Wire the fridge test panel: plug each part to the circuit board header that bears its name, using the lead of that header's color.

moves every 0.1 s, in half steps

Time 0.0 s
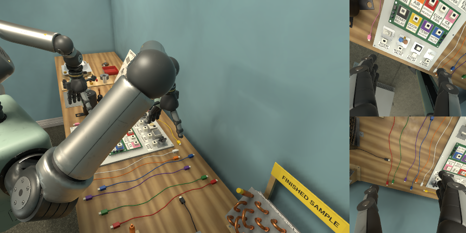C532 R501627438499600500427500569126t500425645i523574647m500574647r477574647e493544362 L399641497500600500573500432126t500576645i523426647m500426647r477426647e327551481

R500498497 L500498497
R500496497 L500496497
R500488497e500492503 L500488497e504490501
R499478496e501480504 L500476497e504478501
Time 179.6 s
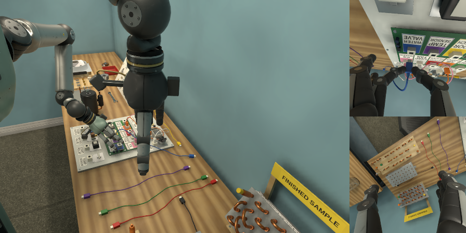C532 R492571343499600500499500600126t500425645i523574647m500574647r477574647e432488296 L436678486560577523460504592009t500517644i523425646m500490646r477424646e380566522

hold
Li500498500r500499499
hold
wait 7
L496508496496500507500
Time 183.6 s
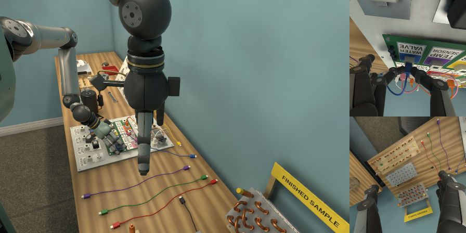C532 R492571343499600500499500600126t500425645i523574647m500574647r477574647e432488296 L439687488559579519460508591008t500514642i523423645m500488645r477423645e383569521

L497496494
hold
hold
hold
Lt500475486i500493497m500543467r500493496
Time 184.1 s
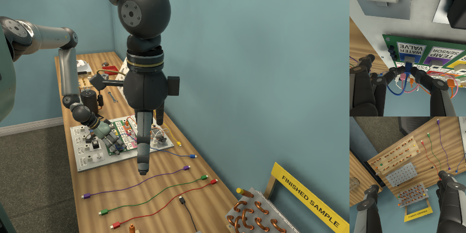C532 R492570343499600500499500600126t500425645i523574647m500574647r477574647e432488296 L439687488559579519460508591008t500514643i523423645m500488645r477423645e383569521

Lt500510499i500481489m500509493r500481489
Lt500522499i500477485m500489498r500475483
Lt500526497i500481486m500488497
Lt500516498m500486498
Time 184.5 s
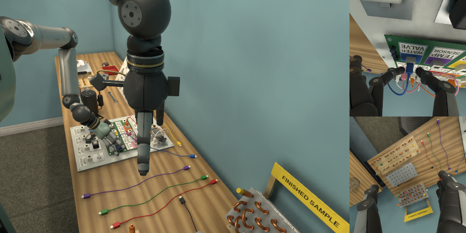C532 R492571343499600500499500600126t500425645i523574647m500574647r477574647e432488296 L439687488559579519460508591029t500530642i523401632m500483643r477400632e383569521

Lt500499501i500495496m500488502
Lt500491503m500495504
Lt500490503m500499504
Lt500493502
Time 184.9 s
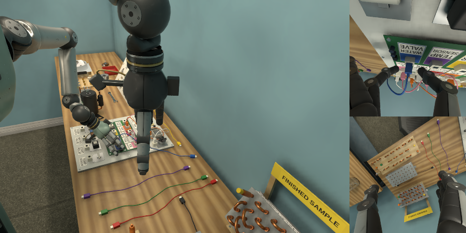C532 R492570343499600500499500600126t500425645i523574647m500574647r477574647e432488296 L438687488559579519460508591038t500530643i523396628m500474646r477397628e383569521

hold
Lt500498501
hold
L496494499i500501501r500501501
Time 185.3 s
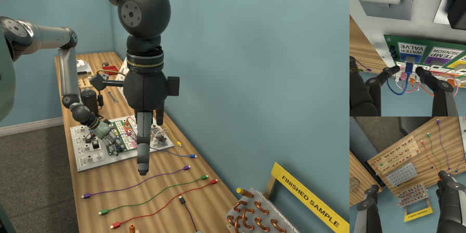C532 R492571343499600500499500600126t500425645i523574647m500574647r477574647e432488296 L438687488559579519460508591033t500526645i523396628m500475646r477397628e383569521

L489472495t500498499i500502502m500504499
L483446489500502500500t500490498i500505504m500515496r500503503
L491426483500510503500t500499500i500501501m500501500r500500501
L505418483497518506500i500499499
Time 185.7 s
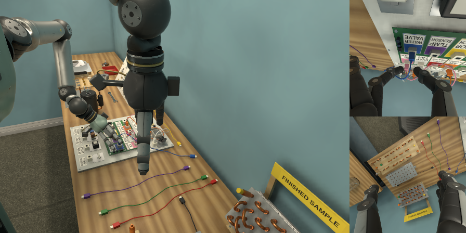C532 R492570343499600500499500600126t500425645i523574647m500574647r477574647e432488296 L437675486558580516465507593022t500522644i523399630m500482645r477397629e377562523

L520430486495532511500t500504501m500493502
L530448490495544517500
L537460494497552520500
L542466497500554523500r500498498
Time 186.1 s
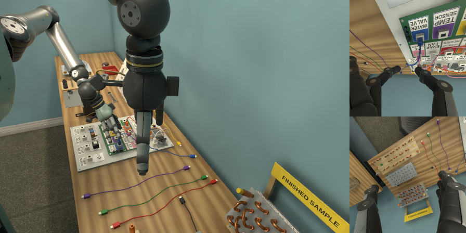C532 R492570343499600500499500600126t500425645i523574647m500574647r477574647e432488296 L444664484550586496496507600030t500525645i523397629m500477646r477399631e366548523

L545472497502556524500
L549476495502556524500
L552480495505554524500
L555482495507554524500
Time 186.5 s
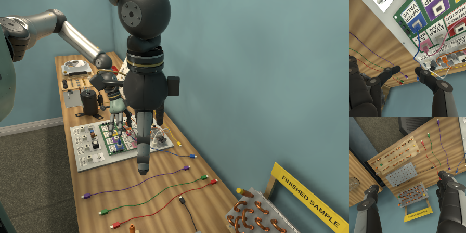C532 R492571343499600500499500600126t500425645i523574647m500574647r477574647e432488296 L455660482529594481535508593030t500525645i523397629m500477646r477399631e374551524

L555486495510556521500
L556490494512556520500
L556492491514554520500
L556494491517556517500e621526464
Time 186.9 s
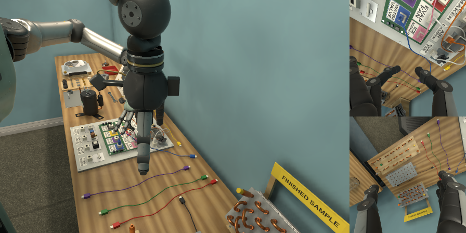C532 R492571343499600500499500600126t500425645i523574647m500574647r477574647e432488296 L467658481507598481568509572030t500525645i523397629m500477646r477399631e395560521

L556496491519556515500e622516454
L556496491520556514500e619508446
L555500489521554512500e615492439
L554502491523554508500e611474435
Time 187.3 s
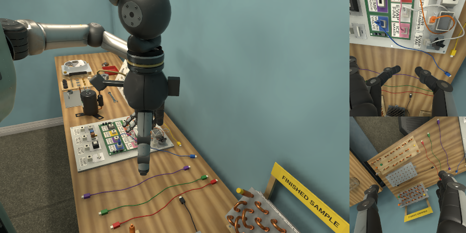C532 R492571343499600500499500600126t500425645i523574647m500574647r477574647e432488296 L478658480493600494589509544030t500525645i523397629m500477646r477399631e419561510

L554502491523556505500e601464431
L554504491524556504500e589460425
L555506492524554501500e582470424
L554508494524554498500
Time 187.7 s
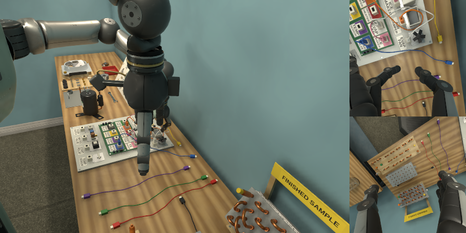C532 R492571343499600500499500600126t500425645i523574647m500574647r477574647e432488296 L491659479491599514600508505030t500525645i523397629m500477646r477399631e438553495

L552510492524554495500
L551512491523554494500
L549512492521554493500
L549514495522556491500
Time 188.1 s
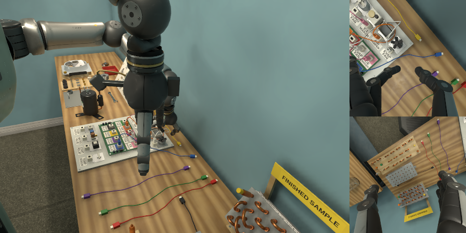C532 R492571343499600500499500600126t500425645i523574647m500574647r477574647e432488296 L504662478506594534592508461030t500525645i523397629m500477646r477399631e446553485

L549516495521556487500
L548518494520556486500
L547520495517554483500e496520504
L547524495515556481500e483532523
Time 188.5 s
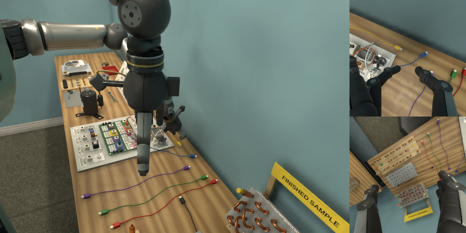C532 R492571343499600500499500600126t500425645i523574647m500574647r477574647e432488296 L516666478531587539569508428030t500525645i523397629m500477646r477399631e447555483

L547526498512556479500e475538531
L547530498511556477500e469536537
L542534499508554477500e468542533
L538538501505552477500e465544533
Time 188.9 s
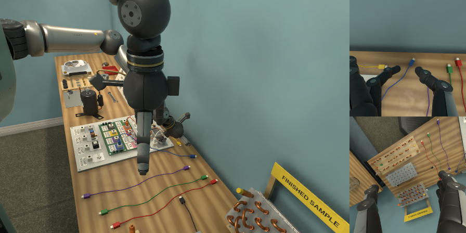C532 R492570343499600500499500600126t500425645i523574647m500574647r477574647e432488296 L527673477557578528536507407030t500525645i523397629m500477646r477399631e441562490

L533540504504548479500e473544522
L525540502503540480500e482540507
L517532500500526486500e496532493
L506528497498512493500
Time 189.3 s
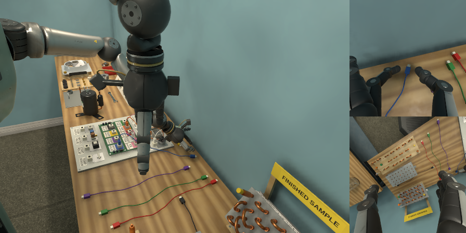C532 R492570343499600500499500600126t500425645i523574647m500574647r477574647e432488296 L532682477570570514513507401030t500525645i523397629m500477646r477399631e438570492

L501520496
L499512499
L499506499500500500500
L499502499
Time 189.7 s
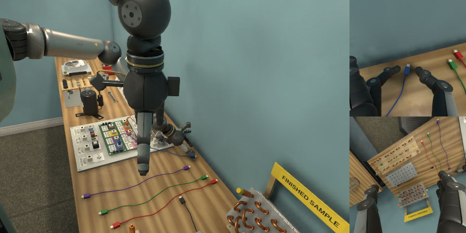C532 R492571343499600500499500600126t500425645i523574647m500574647r477574647e432488296 L533684477570570513512506401030t500525645i523397629m500477646r477399631e438573490

hold
hold
L499514504500506494500
L499530507500514492500
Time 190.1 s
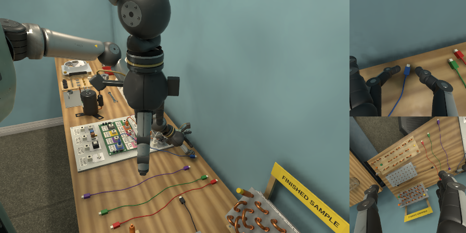C532 R492570343499600500499500600126t500425645i523574647m500574647r477574647e432488296 L533686477571569512510506401030t500525645i523397629m500477646r477399631e438574490

L497540509500516489500
L500538508500514489500
L499532504500510494500
L497522500500504497500
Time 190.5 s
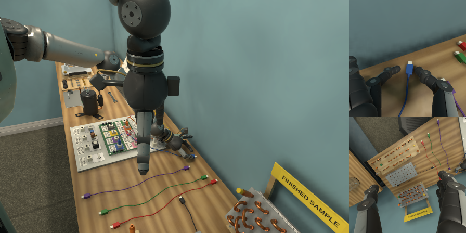C532 R492570343499600500499500600126t500425645i523574647m500574647r477574647e432488296 L534695479576565504500506400030t500525645i523397629m500477646r477399631e437583487

L497518497
L497514497
L497506500
hold
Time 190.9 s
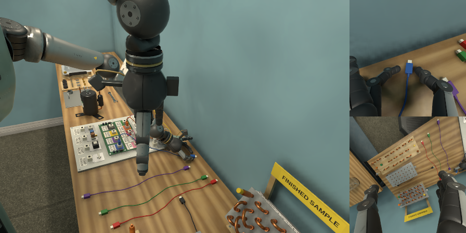C532 R492570343499600500499500600126t500425645i523574647m500574647r477574647e432488296 L534697479577564504500505400030t500525644i523397629m500477646r477399631e437586485

Lt500501501
hold
Lt500500501m500501501
L497504500t500496500m500504500r500498498
L497502500t500493500m500508500
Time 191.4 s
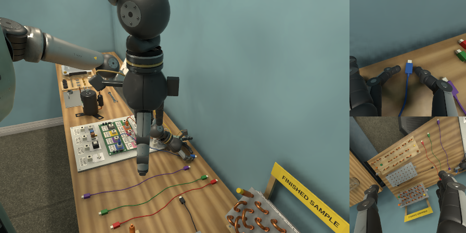C532 R492571343499600500499500600126t500425645i523574647m500574647r477574647e432488296 L534697479577564503500505400029t500524645i523397629m500478647r477399631e437586485

Lt500489500m500510500
Lt500495499i500501501m500508498r500499499
Lt500480492i500505504m500529486r500501501
Lt500465480i500506505m500547465r500503503
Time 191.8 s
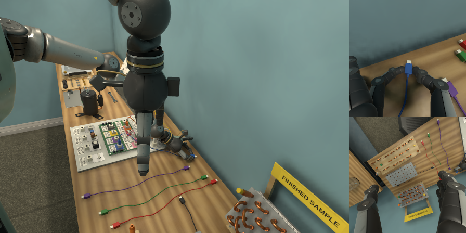C532 R492571343499600500499500600126t500425645i523574647m500574647r477574647e432488296 L534697479577564504500505400011t500517644i523399630m500488645r477400631e437586485

Lt500457469i500506505m500552450r500506505
Li500506505r500508506
Li500506505r500508506
L496500499t500460471i500507505
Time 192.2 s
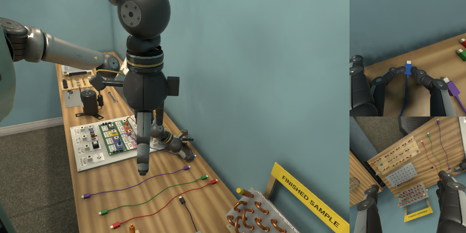C532 R492570343499600500499500600126t500425645i523574647m500574647r477574647e432488296 L534697479577564505500507400008t500515643i523406636m500489644r477402633e437586485

Li500507504
hold
Li500505503r500506505
Li500507504
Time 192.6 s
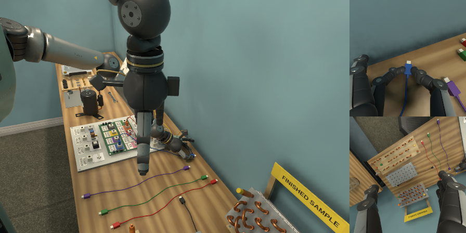C532 R492571343499600500499500600126t500425645i523574647m500574647r477574647e432488296 L534697479577564505500507400008t500515643i523413641m500489644r477403634e437585485

L497496497
L497472497
L497442497i500503501r500507505
L499414499t500462473i500503501m500551454r500505503
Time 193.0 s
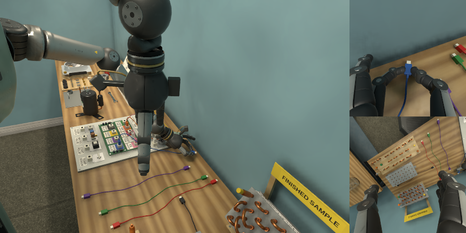C532 R492571343499600500499500600126t500425645i523574647m500574647r477574647e432488296 L534689479576564504500506400008t500515643i523420644m500489644r477409639e437580489

L497400497t500466478i500504502m500547462r500505503
L494394494t500471483i500507503m500542470r500507504
L489396492500502500500t500475486i500505502m500537476r500507504
L476400485t500470483i500502501m500542470
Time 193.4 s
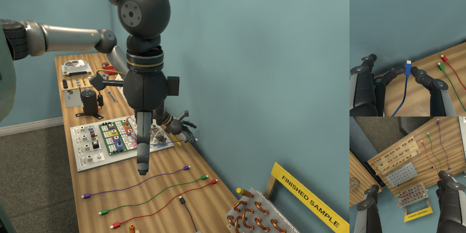C532 R492570343499600500499500600126t500425645i523574647m500574647r477574647e432488296 L532667478576564504500506400009t500515643i523426647m500488645r477417643e432564499

L460408475t500467479i500499499m500546463
L446422467t500463475i500498499m500550456r500501500e448466545
L439434466t500461471i500498499m500552449
L444448468501500499500i500498499
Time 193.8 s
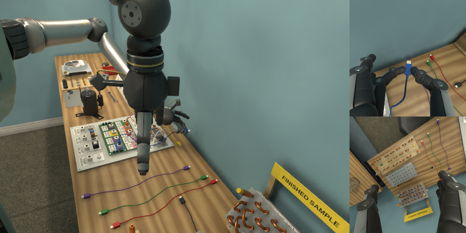C532 R492570343499600500499500600126t500425645i523574647m500574647r477574647e432488296 L520652472576564504500506400008t500514643i523424646m500488645r477419644e421555509

L457458472r500502501
L474478483t500461472r500503501
Lt500465477i500501500m500550457r500504501
Lt500469481i500506502m500545465r500506502
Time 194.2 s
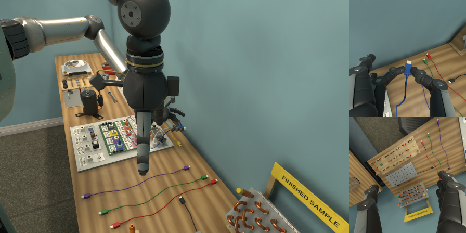C532 R492571343499600500499500600126t500425645i523574647m500574647r477574647e432488296 L516648469577564504500506400008t500514643i523424646m500488645r477423645e417553512

Lt500474486i500507503m500540473r500507503
Lt500479490i500505502m500533480r500506503
Lt500482492i500499500m500530484r500502501 B500499501
Li500496499r500498499 B505494509
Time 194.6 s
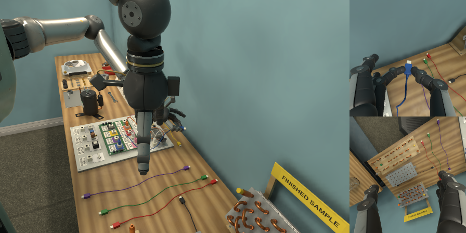C532 R492570343499600500498500600126t500425645i523574647m500574647r477574647e432488296 L516648469577564504501506400009t500515644i523428647m500488645r477428648e417553512

L497496497t500480491i500495498r500496498 B514485524
B524475541
B532467555
Lt500481491i500498499m500529483r500498499 B537462563
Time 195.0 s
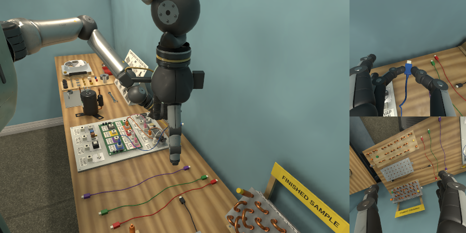C532 R507570351499600500485500599126t500425645i523574647m500574647r477574647e450488295 L514648479575564515514506401009t500515644i523424646m500488645r477425646e412553508

B540459567
B538461565
B535465559
B527472547
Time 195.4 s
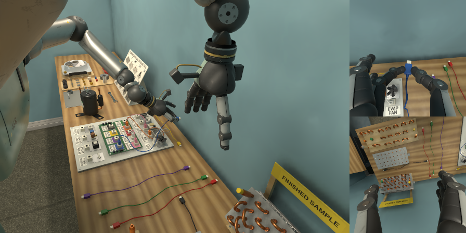C532 R525571361499600500469499595126t500425645i523574647m500574647r477574647e481488299 L510648489572564527530507405009t500515644i523423645m500488645r477423645e403553501

B518481533
B508492516
hold
hold
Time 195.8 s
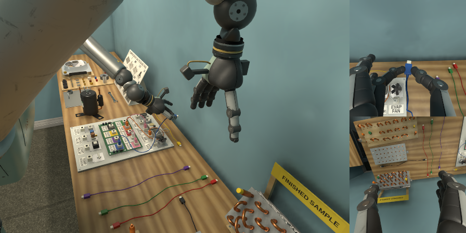C532 R530571367499600500463500593126t500425645i523574647m500574647r477574647e490488301 L508648493570564531536506407009t500515644i523423645m500488645r477423645e399553498

hold
hold
hold
hold
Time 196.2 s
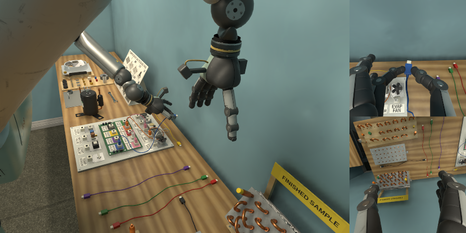C532 R530571367499600500463500593126t500425645i523574647m500574647r477574647e490488302 L507648494570564531536506407009t500515644i523423645m500488645r477423645e400553498

hold
hold
hold
L487496499497498509500
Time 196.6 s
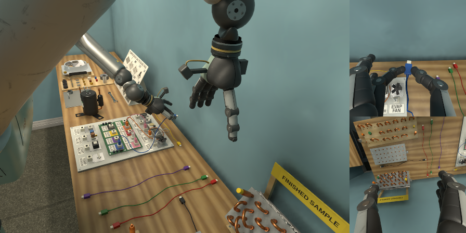C532 R530570367499600500463500593126t500425645i523574647m500574647r477574647e490488301 L507648494569565531536506407009t500515644i523423645m500488645r477423645e400553498

L480498497493494518500
L477498498490484527500t500478489i500499500m500533480r500499500
L475498498488476533500
L469496500484470537500t500474486m500538474
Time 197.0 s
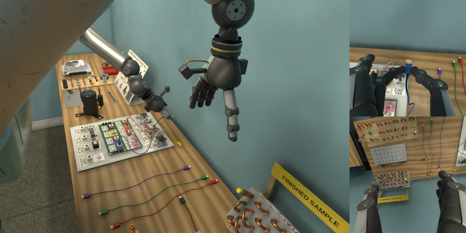C532 R530571367499600500463500593126t500425645i523574647m500574647r477574647e490488302 L501649494551580533546507412009t500515644i523422645m500488645r477422645e404550497

R499500496 L465494502481466537500t500470483m500543468
L462496502478462537500t500466479m500547461
L460496501476462536500t500463475m500550454
L459498502475464534500t500461471m500553447
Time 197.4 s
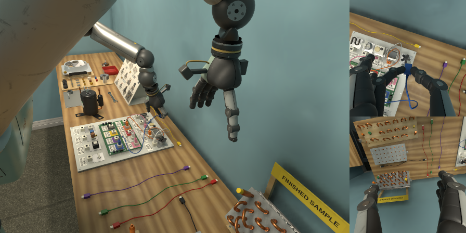C532 R530571367499600500463500593126t500425645i523574647m500574647r477574647e490488302 L494648494524593529564507424008t500514643i523422645m500488645r477422645e414546494

L459498502472464532500
L459500502471464530500
L458500503469464526500t500462472
L455500503468462522500t500464475i500501500m500552451r500501500
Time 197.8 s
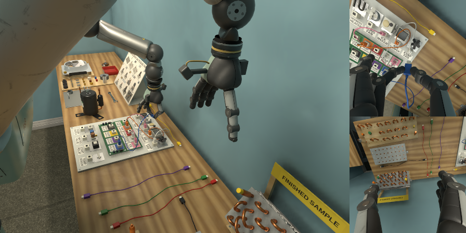C532 R530571367499600500463500593126t500425645i523574647m500574647r477574647e490488301 L484649495496600507583508445008t500513643i523422645m500488645r477422645e419546493

L455500503468462519500t500468480i500504501m500549459r500504501
L452502504466462517500t500473485i500506502m500544468r500507503e508500497
L451502505465462516500t500477489i500507503m500538475r500507503e507500498
L449500506466460512500t500483492i500503501m500531482r500503501
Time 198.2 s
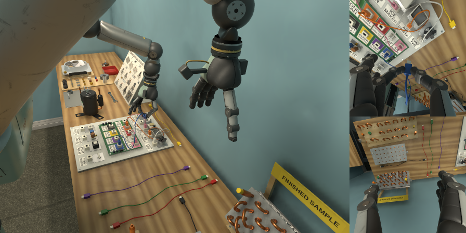C532 R530571367499600500463500593126t500425645i523574647m500574647r477574647e490488301 L473650496486597479595507469009t500515644i523429648m500488645r477429648e419547493

L446502504466458509500t500482492i500498499r500498499e479516510
L443504504466458506500i500495498r500495498e470514510
L444502506467458502500
L439504505470456499500
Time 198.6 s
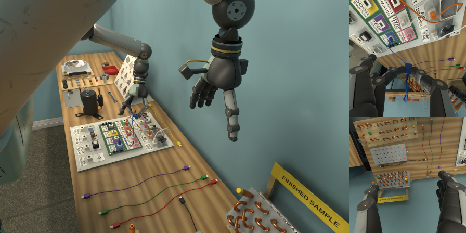C532 R530571367499600500463500593126t500425645i523574647m500574647r477574647e490488301 L462651497494588453600506499009t500515644i523425646m500488645r477425646e410551496

L438506504472456498500i500498499r500497499
L436506502472454495500
L435506501476454493500
L429506501484450493500t500478489i500499500m500533479
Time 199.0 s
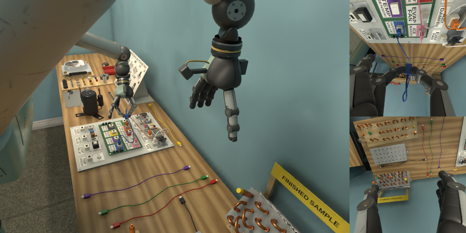C532 R530571367499600500463500593126t500425645i523574647m500574647r477574647e491488301 L448653498516577439594506532009t500515644i523423645m500488645r477423646e389556499

L428506500491450494500
L426506501497448497500
L428508500499446499500t500474486m500538474
L428508497501446499500i500501500r500501500
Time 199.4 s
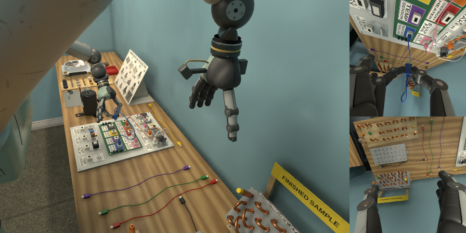C532 R530571367499600500463500593126t500425645i523574647m500574647r477574647e491488301 L433655499541576449575505566009t500515644i523423645m500488645r477423645e358554495

L429510498501446499500
L429512498500446500500t500479490m500533480
L429512498500446500500e409484448
L429514498501446499500t500481491m500530482e414494439
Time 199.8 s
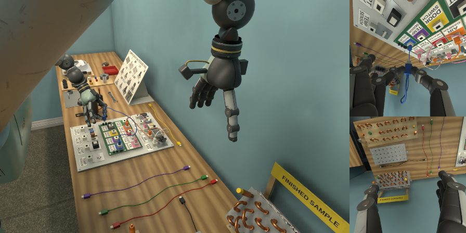C532 R530571367499600500463500593126t500425645i523574647m500574647r477574647e491488302 L418658499558576470542504591009t500515644i523424645m500488645r477424646e336549484

L431516497500446497500r500499500
L431518497500446497500i500499500
L432520498500446500500
L434522500501446501500e441510434
